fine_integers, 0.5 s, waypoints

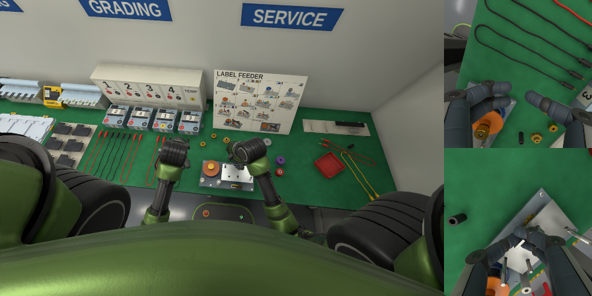R 357 -39 58, -7 -9 -99, -67 -73 11, 0, tips 0 -7 144, 12 2 144, -12 10 146. L 344 202 85, 0 0 -100, 94 35 0, 18, tips 0 18 130, 12 -17 130, -12 -17 131. Base. Camera 92 6 785, 42 4 -91, 10 -100 0
35691,-3935,5794,28285,-10956,-472,0,0,-680,14433,1151,185,14409,-1152,996,14602,34391,20161,8498,17865,25823,-60,1812,0,1846,12989,1152,-1679,13043,-1151,-1673,13071,0,0,0

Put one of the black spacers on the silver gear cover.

38469,-13436,9437,28430,-11023,-415,2290,0,-2001,14505,1151,1874,14632,-1152,2022,14658,34411,20162,8494,17870,25829,-52,1795,0,1810,12975,1152,-1668,13050,-1151,-1668,13080,-14,-2,0
